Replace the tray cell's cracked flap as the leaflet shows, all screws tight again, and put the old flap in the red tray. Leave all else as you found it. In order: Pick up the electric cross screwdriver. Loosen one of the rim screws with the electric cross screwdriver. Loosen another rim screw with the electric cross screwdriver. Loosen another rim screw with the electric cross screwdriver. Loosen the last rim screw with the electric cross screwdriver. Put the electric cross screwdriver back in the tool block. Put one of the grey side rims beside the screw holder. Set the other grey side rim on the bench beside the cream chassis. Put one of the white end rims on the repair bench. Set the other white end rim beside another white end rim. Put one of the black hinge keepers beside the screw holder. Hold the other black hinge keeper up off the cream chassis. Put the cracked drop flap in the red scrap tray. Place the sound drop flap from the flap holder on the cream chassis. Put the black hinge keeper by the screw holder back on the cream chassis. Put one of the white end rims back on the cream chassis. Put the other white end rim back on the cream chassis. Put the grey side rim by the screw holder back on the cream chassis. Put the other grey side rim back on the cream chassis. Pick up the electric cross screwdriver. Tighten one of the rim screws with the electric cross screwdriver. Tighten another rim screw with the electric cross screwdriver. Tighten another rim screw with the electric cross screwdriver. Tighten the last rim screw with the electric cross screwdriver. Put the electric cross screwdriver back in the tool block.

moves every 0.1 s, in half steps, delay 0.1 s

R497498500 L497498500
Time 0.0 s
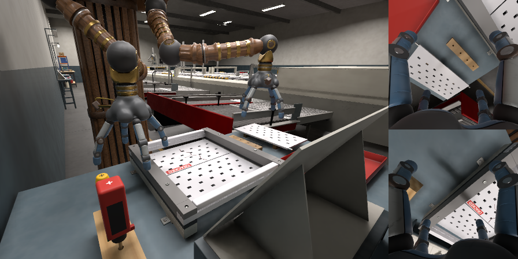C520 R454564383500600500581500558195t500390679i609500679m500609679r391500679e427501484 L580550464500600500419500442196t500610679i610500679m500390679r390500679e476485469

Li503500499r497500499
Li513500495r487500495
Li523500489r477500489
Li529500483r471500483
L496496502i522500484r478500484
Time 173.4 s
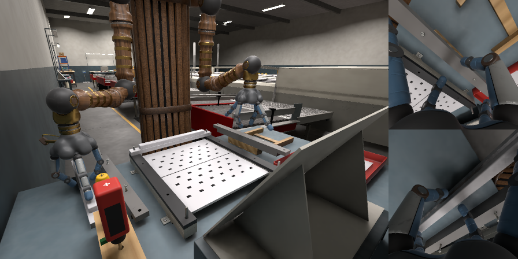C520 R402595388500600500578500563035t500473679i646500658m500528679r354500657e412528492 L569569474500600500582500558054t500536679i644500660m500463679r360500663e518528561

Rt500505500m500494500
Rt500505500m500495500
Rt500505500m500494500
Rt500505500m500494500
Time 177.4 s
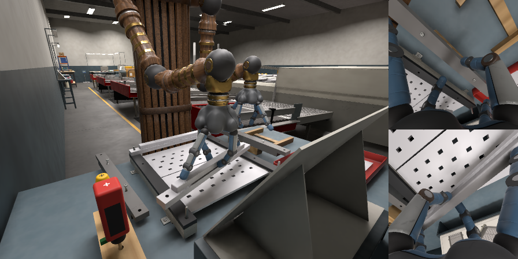C520 R525570376499600501571501430018t500482678i639501663m500519679r361500663e466506458 L569569475500600500582500558054t500536679i644500660m500463679r360500663e518528561

R571496468498526496500
R550502476497518498500
R523508486498508499500
R505508496499502497500
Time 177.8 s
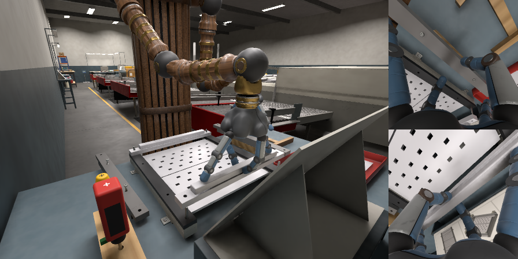C520 R540570370499600500558501418017t500482678i639501663m500519679r361500663e475495451 L570569475500600500582500558054t500536679i644500660m500463679r360500663e518528561

hold
hold
R497498501498500499500
hold
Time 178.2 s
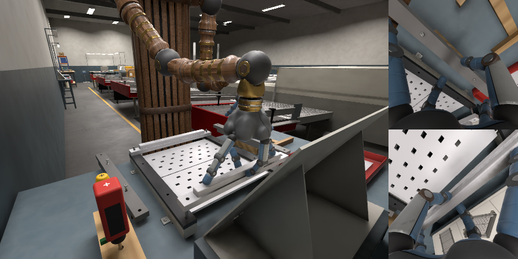C520 R540571370500600500557500418017t500482678i639501663m500519679r361500663e475496451 L569569475500600500582500558054t500536679i644500660m500463679r360500663e518528561

hold
hold
Rt500521487m500465475
R493496503
hold
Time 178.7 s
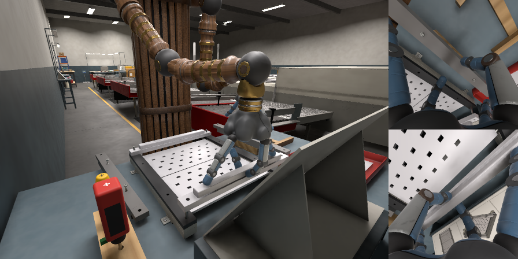C520 R540572370500600500557500418018t500482678i639501663m500519679r361500663e475496451 L569569475500600500582500558054t500536679i644500660m500463679r360500663e518528561

R494496501
hold
hold
hold
R496498502498500499500
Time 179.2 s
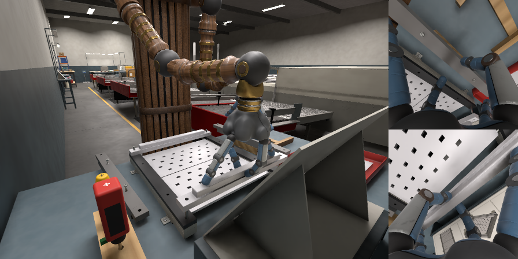C520 R540572369500600499557500418018t500482678i639501663m500519679r361500663e474496452 L569569475500600500582500558054t500536679i644500660m500463679r360500663e518528561

R496498502497500498500
R496498502
R496498502497502498500
R496500502
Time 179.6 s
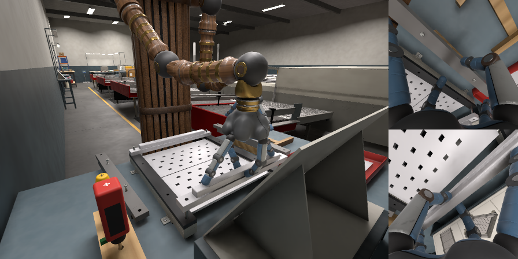C520 R540572370501600497557497418018t500482678i639500663m500519679r361500663e473498453 L569569475500600500582500558054t500536679i644500660m500463679r360500663e518528561

R496502502
R497504501
R497506501
R497504501
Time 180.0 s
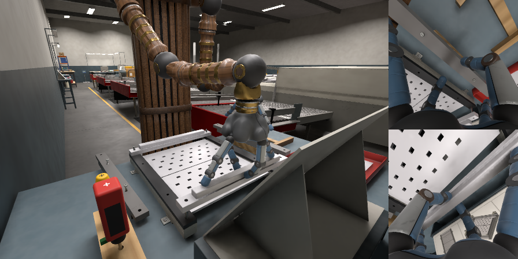C520 R540574370501600497557497418017t500482678i639500663m500519679r361500664e473498453 L569569475500600500582500558054t500536679i644500660m500463679r360500663e518528561

R496504502
R496506502
hold
hold
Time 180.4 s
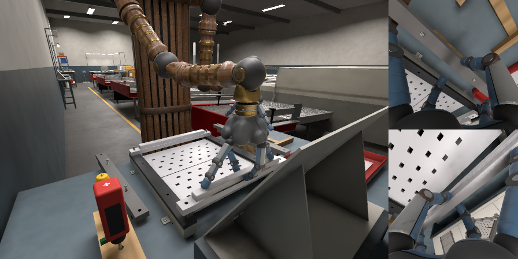C520 R540575370501600497557497418018t500482678i639500663m500519679r361500664e473499453 L569569475500600500582500558054t500536679i644500660m500463679r360500663e518528561

hold
hold
R497504501
R497510501
R497512501
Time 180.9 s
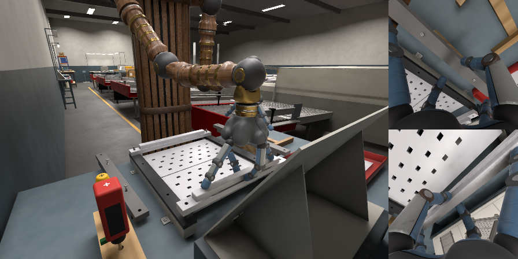C520 R539576370501600497557497418018t500482678i639500663m500519679r361500664e473498453 L569569475500600500582500558054t500536679i644500660m500463679r360500663e518528561

R497512501
R496512502
R497510501
R497508501
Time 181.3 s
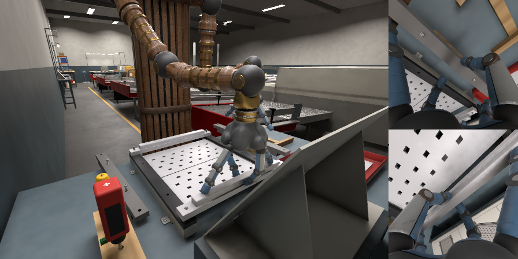C520 R539580370501600497557497418018t500482678i639500663m500519679r361500664e473498452 L569569475500600500582500558054t500536679i644500660m500463679r360500663e518528561

R496504502
R496504502
R499504502
hold
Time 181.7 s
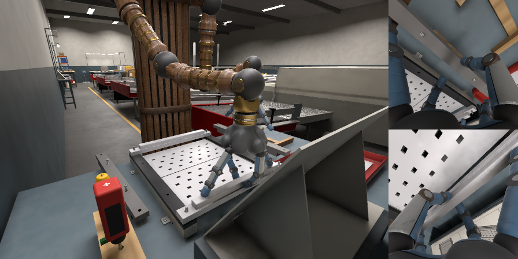C520 R540582370501600497557497418018t500482678i640500663m500519679r361500664e473498452 L569569475500600500582500558054t500536679i644500660m500463679r360500663e518528561

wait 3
R497500501t500511494i496500503m500481489r504500503
Rt500501500i500500501m500499500r501500500
Rt500499500m500501500r501500500
Rt500499500m500502500r500500501
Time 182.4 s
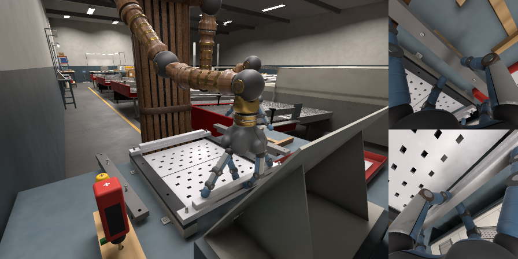C520 R540582370502600497557497418021t500480679i640500663m500521680r361500663e473498452 L569569475500600500582500558054t500536679i644500660m500463679r360500663e518528561

Rt500498499i499500500m500502499r502500502
Rt500498499m500502499r501500501
Rt500491500i502500498m500508500r498500498
Rt500486500m500513500r495500496
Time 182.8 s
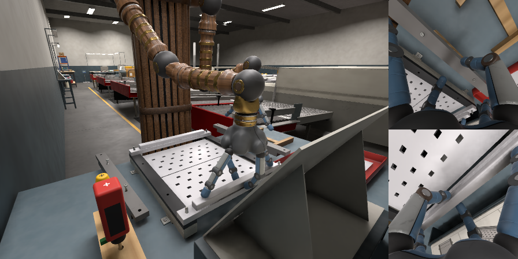C520 R540582370501600497557497418028t500476678i641500662m500524679r361500663e473498452 L569569475500600500582500558054t500536679i644500660m500463679r360500663e518528561

R496500502t500487500i502500498m500513500r494500495
Rt500493500i503500498r495500496
Ri503500498
Ri504500497
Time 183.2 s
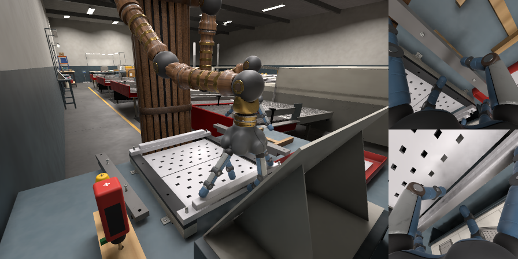C520 R539582370501600497557497418053t500464679i645500658m500537679r354500657e473498452 L569569475500600500582500558054t500536679i644500660m500463679r360500663e518528561

R497488501i501500499 L497500501
R497468501 L497506501
R496458502500498500500 L497508501
R491458504500496500500 L499508502
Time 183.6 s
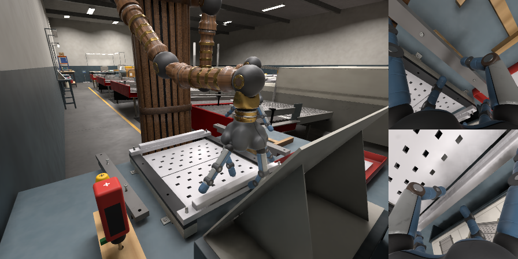C520 R539576370502600497558497418054t500464679i646500658m500537679r354500657e473499453 L569571474500600500582500558054t500536679i644500660m500463679r360500663e518528561

R472466507500490500500 L499508502
R452478510500480500500 L497508501
R431490514502472501500 L494508501
R419498518502468501500 L496508502
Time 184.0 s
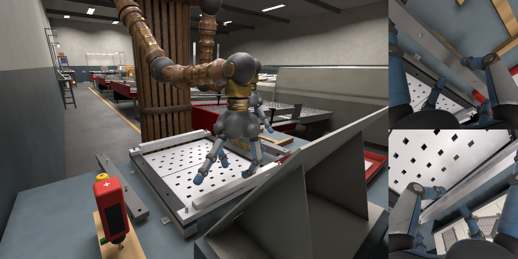C520 R530571372502600497568496427054t500464679i646500658m500537679r354500657e466505457 L569573475500600500582500558054t500536679i644500660m500463679r360500663e517528562

R413500519502464501500 L497506501
R411500518502462501500e449536525
R411500518501462503500e451532526
R410502520501462503500
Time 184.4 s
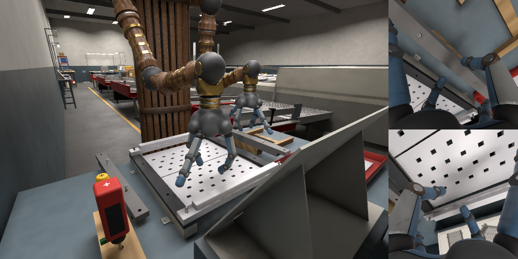C520 R509571376502600497588497453054t500464679i646500658m500537679r354500657e453515465 L569574475500600500582500558054t500536679i644500660m500463679r360500663e517528562

R411502518502464501500 L499500502
R411502518502464501500
R411500518501462503500
R411500518501462503500
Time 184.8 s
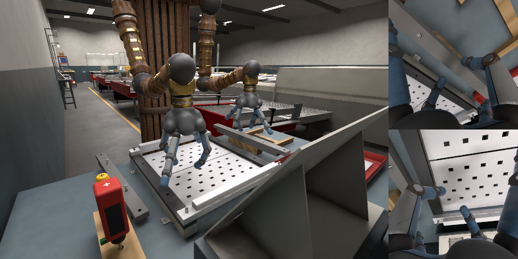C520 R491572380502600498597497477054t500464679i646500658m500537679r354500657e440521471 L569574475500600500582500558054t500536679i644500660m500463679r360500663e517528562

R413500519501464503500
R412500521501464503500
R413500519501464503500
R413500519501464503500
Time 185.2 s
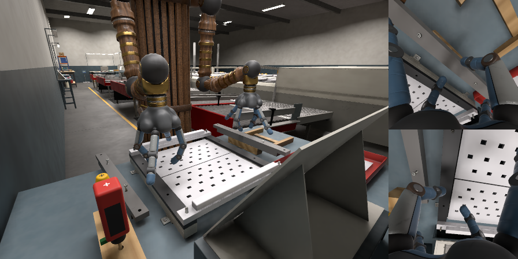C520 R472572384502600498600498506054t500464679i646500658m500537679r354500657e429525478 L569574475500600500582500558054t500536679i644500660m500463679r360500663e517528562

R415500520502464501500
R415500520502464501500
R413498519501464503500
R413498519501464503500
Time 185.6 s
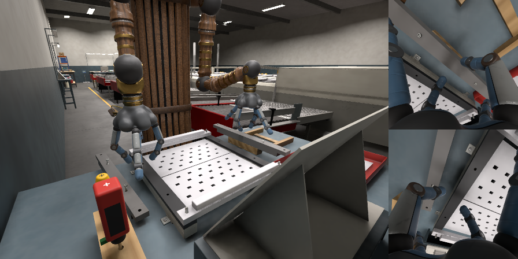C520 R453572388501600499594499535054t500464679i646500658m500537679r354500657e421527485 L569574475500600500582500558054t500536679i644500660m500463679r360500663e517528562

R416502519501464503500
R417506520501464503500
R428516517501470503500
R443532512499478502500
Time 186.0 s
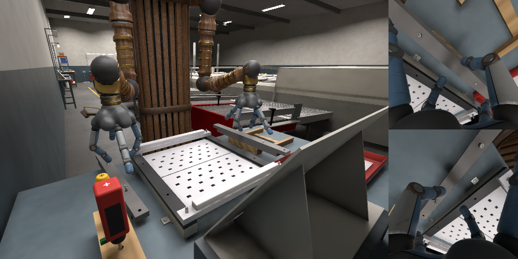C520 R435573392500600500581500558054t500464679i646500658m500537679r354500657e415528491 L569574475500600500582500558054t500536679i644500660m500463679r360500663e517528562

R464542509499486502500
R485540505500494500500
R498530503
R501512503
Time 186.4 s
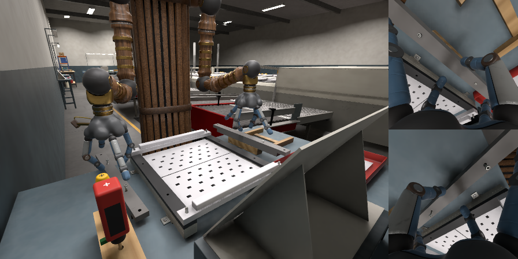C520 R430583393501600500577499564054t500464679i646500658m500537679r354500657e413528494 L569574474500600500582500558054t500536679i644500660m500463679r360500663e517528562

R501502503499500502500
R499498502
hold
hold
hold
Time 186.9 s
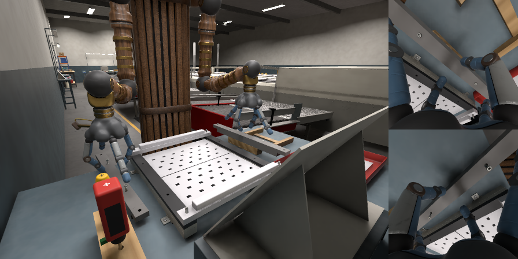C520 R430582393500600500577500564054t500464679i646500658m500537679r354500657e413528495 L569574475500600500582500558054t500536679i644500660m500463679r360500663e517528562

R503498502
hold
hold
hold
R499514502 L499512502
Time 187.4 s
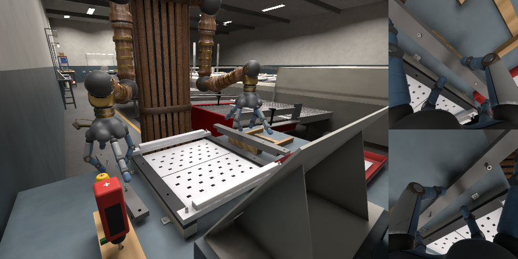C520 R430582393500600500577500564054t500464679i646500658m500537679r354500657e413528495 L569574475500600500582500558054t500536679i644500660m500463679r360500663e517528562

R501530503 L497528501
R501540503 L499542502
R499546502 L499546502
R499538502 L499538502
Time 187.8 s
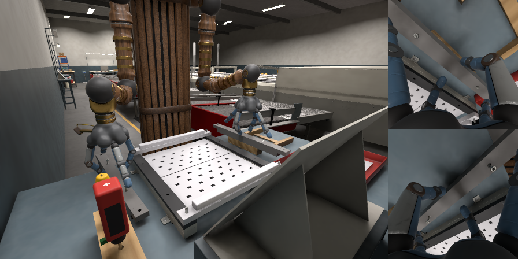C520 R431590393500600500577500564054t500464679i646500658m500537679r354500657e413528495 L569581474500600500582500558054t500536679i644500660m500463679r360500663e517527563

R501526503 L499526502
R501512503 L501514503
Lr494500494
Li502500498r494500494
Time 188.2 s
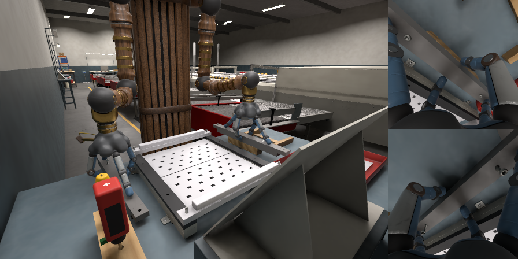C520 R431595393500600500577500564054t500464679i646500658m500537679r354500657e413528496 L569586474500600499582500557054t500536679i644500660m500463679r359500662e516527564

Li503501497r493500494
Rt500502500m500498500 Lt500498500m500503500r494500494
Rt500504500m500495500 L499500502t500495500i502500498m500505500r496500496
Rt500504500 Lm500505500
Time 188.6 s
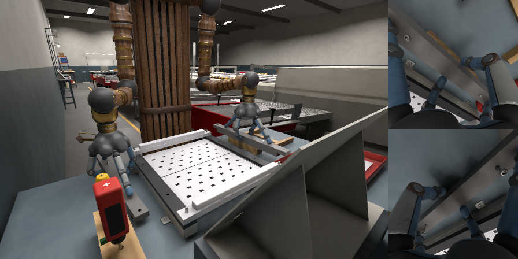C520 R431595393500600500577500564052t500465679i646500658m500536679r354500657e413528496 L569586474500600500582500558052t500535679i644500660m500464679r355500658e516527564

Rt500504500m500495500 Lt500495500m500505500
Rt500504500m500495500 Lt500495500m500505500
Rt500504500m500495500 Lt500495500m500505500
Rt500504500m500495500 Lt500495500m500506500
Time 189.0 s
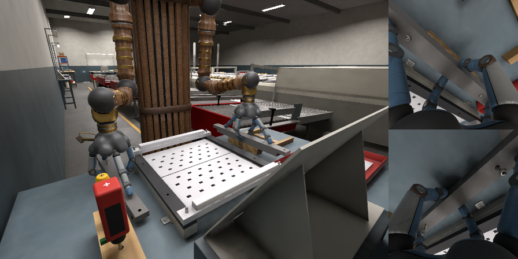C520 R431595393500600500577500564039t500471679i646500658m500529679r354500657e413528496 L569586474500600500582500558038t500528679i643500660m500471679r354500657e516527564

Rt500504500m500495500 Lt500501500m500502500
Rt500504498i499500501m500493497r501500501 Lt500491495i501500499m500513493r503500503
Rt500513493i494500505m500480489r504500503 Lt500482490i498500502m500525485r506500505
Rt500521487i492500506m500469480r508500506 Lt500475486i494500505m500534479r508500506
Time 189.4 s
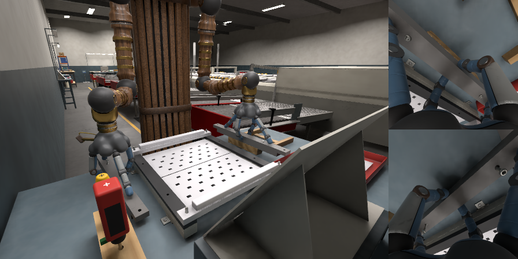C520 R431595393500600500577500564035t500473678i644500659m500527679r356500659e413528496 L569586474500600500582500558035t500527678i643500660m500473678r356500659e516527564

Rt500522487i492500506m500467479r508500506 Lt500477487i491500507m500532480r508500506
Rt500522487i492500506m500467479r508500506 Lt500477487i490500508m500533480r508500506
Ri492500506r508500506 Li491500507
L499498502r508500506
R500488500r508500506 L499488502i489500509
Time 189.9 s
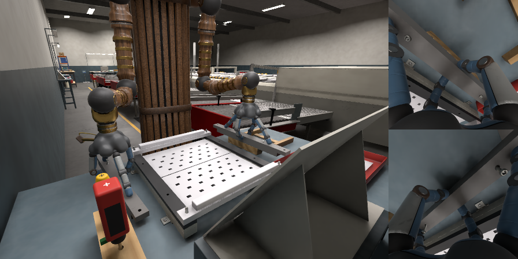C520 R431595393500600500577500564033t500473678i640500662m500526678r360500662e413528496 L569586474500600500582500558034t500527678i641500662m500473679r358500660e516527563

R499474502 L501476503i488500509
R499456502 L501458503
R499438502 L497440501
R499424502 L494430491i491501507m500533479
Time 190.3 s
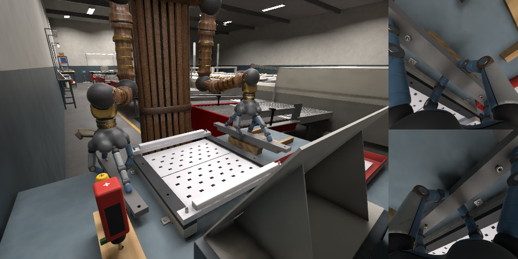C520 R431586393500600499577500564033t500473678i640500662m500526678r361500663e413528495 L569578474500600500582500558034t500526678i640499663m500473679r358500660e517527563

R502420501 L488432478
R513424498 L473448456
R529430494503502499500 L461468434i489500508
R556450490503504499500 L452484421
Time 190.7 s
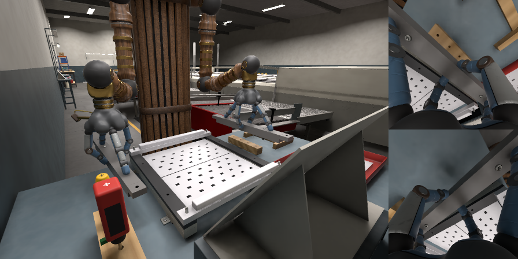C520 R434570393500600500577500563033t500473678i640500662m500526678r361500663e415528491 L563567465500600500582500558034t500527678i640500663m500473679r358500660e521528555

R579470485500506500500 L450494420
R592484484500506500500 L453502424i490500507
R595492483500506500500 L457510432
R592500484500504500500 L466524451i492500506
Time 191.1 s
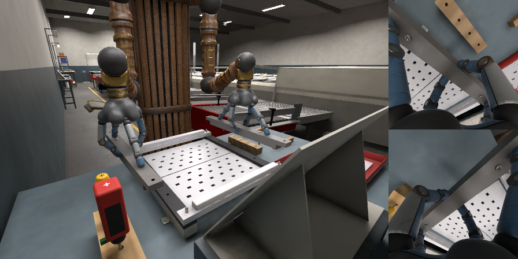C520 R450566389500600500580500560033t500473678i640500662m500526678r361500663e422527483 L554568449500600501582499558034t500526678i640500663m500473679r358500660e525528543

R584508486500504500500 L480536471
R562522491 L490534489
R538534495499502497500 L497526501
R515534498 L501512503
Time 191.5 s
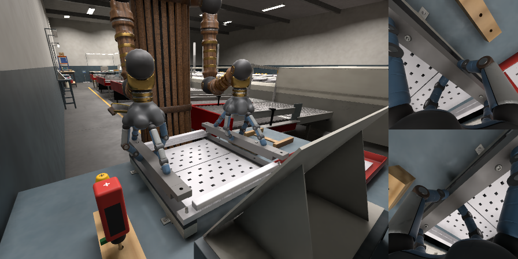C520 R468572385499600501582500557033t500473678i640500662m500526678r361500663e427525478 L550576443500600500582500557034t500526678i640500663m500473679r358500660e525528542

R503528502 L501502503
R499514502
hold
hold
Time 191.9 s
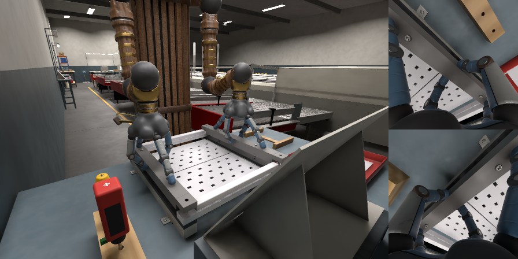C520 R468577385500600500582500557033t500473678i640500662m500526678r361500663e427525479 L550577443500600500582500557034t500526678i640500663m500473679r358500660e525528542

hold
R498498503
R497500505 L499498502501502503500
R498502503
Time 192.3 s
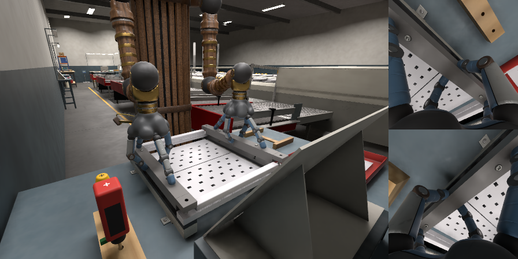C520 R468577386500600500582500557033t500473678i640500662m500526678r361500663e427525479 L550577443499600500582501557034t500526678i640500663m500473679r358500660e525528542

R499502502 L499498502
R501504503 L499502502
R500504504 L499504502
R498504503 L501504503
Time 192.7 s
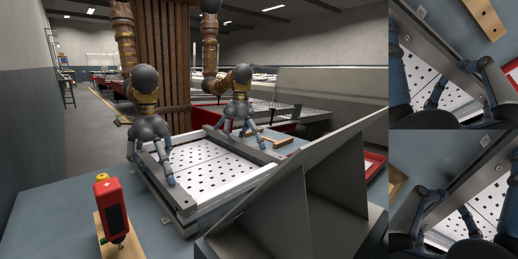C520 R468579386500600500582500557033t500473678i640500662m500526678r361500663e426526480 L550578443499600500582501557034t500526678i640500663m500473679r358500660e525528542

R499504502 L501504503
L499506502
L499506502
hold
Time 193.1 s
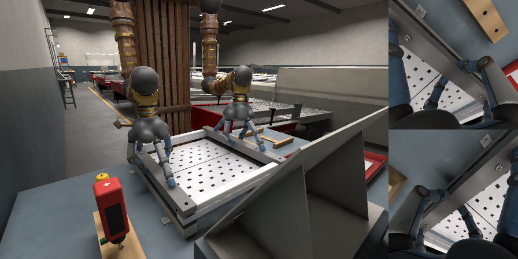C520 R468580386500600500582500557033t500473678i640500662m500526678r361500663e426526480 L550580443499600500582501557034t500526678i640500663m500473679r358500660e525528542

hold
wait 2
R499500502 L499498502
R499504502 L499502502
R499504502 L499504502
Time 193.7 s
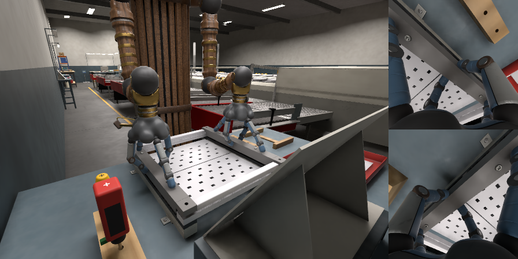C520 R468580385500600500582500557033t500473678i640500662m500526678r361500663e426526480 L550581443499600500582501557034t500526678i640500663m500473679r358500660e525528542

R501504503 L499504502
R501504503 L499504502
R499502502 L501504503
R499500502 L501502503
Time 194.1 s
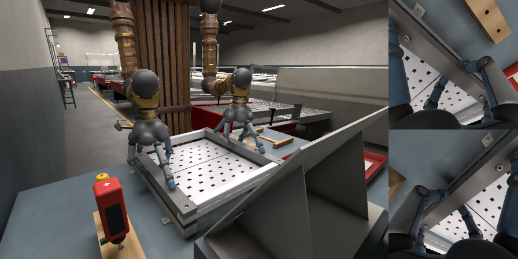C520 R468582386500600500582500557033t500473678i640500663m500526678r361500663e426526480 L550582443499600500582501557034t500526678i640500663m500473679r358500660e525528543

hold
hold
R499500502t500511495i496500503m500482491r504500503 L499502502t500488495i496500503m500518491r504500503
Rt500501500i501500500m500499500r500500501 Lt500501500i499500500m500501500r500500501
Rt500499500i499500500m500501500 Li499500500m500499500r501500500
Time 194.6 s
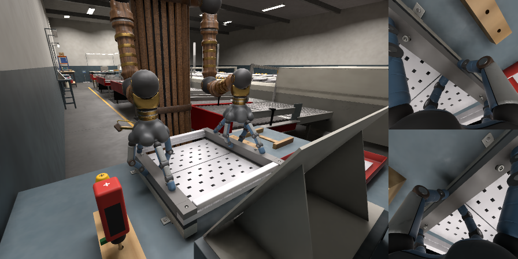C520 R468582385500600500582500557035t500473678i640500662m500527679r360500663e426526480 L550582443499600500582501557035t500527679i641499662m500473679r357500660e525528543

Rt500499499i499500500m500501499 Lt500501499i498500501m500499499
Rt500498499m500501499r499500499 Lt500501499i503500498m500498499r501500500
Rt500498499m500502499 Lt500502500i504500497m500498500
Rt500492500i502500499m500508500r498500498 Lt500508500i501500500m500492500r498500498
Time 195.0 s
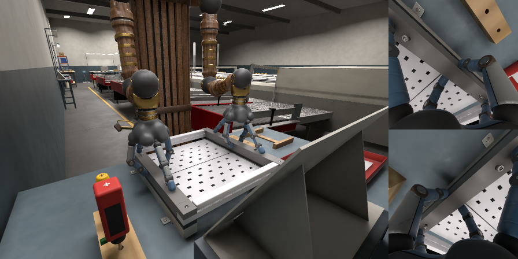C520 R468582385500600500582500557040t500470678i641500661m500530678r359500662e426526480 L550582442499600499582501557040t500530678i645499659m500470679r359500662e525528543

Rt500494501i503500498r496500496 Li499500500r497500497
Ri504500497r495500495 Lt500505500i499500501m500495500r496501496
Rt500499501i503500498r495500496 Li502501498r495501496
R501492503r498500498 L500498504r495501495
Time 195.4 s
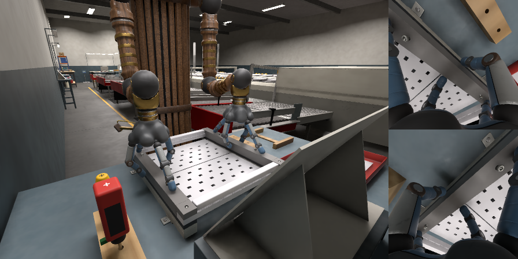C520 R468582385500600500582500557053t500464679i645500658m500537679r354500657e426526480 L550582442499600499582501557054t500537678i645500658m500464679r358500661e525528543

R501478503 L500488504r495500495
R501468503r501500501 L499478502i503500497r495500495
R499464502 L499472502r496500496
R499464502 L499470502r497500497
